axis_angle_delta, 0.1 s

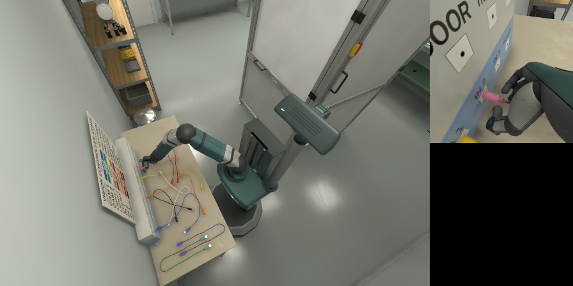R 531 -408 40, 61 19 -77, -12 -94 -33, 17, tips 17 25 106, 17 70 107, 6 43 74. Base. Camera 437 343 1283, -30 -45 -84, -84 54 1

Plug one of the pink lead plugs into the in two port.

position: -0.2 0.0 0.0; gripper: 1.7; thumb: 0.0 0.0 0.0; index: 0.0 0.0 0.0; middle: 0.0 0.1 0.0
base: 0.0 0.0 0.0
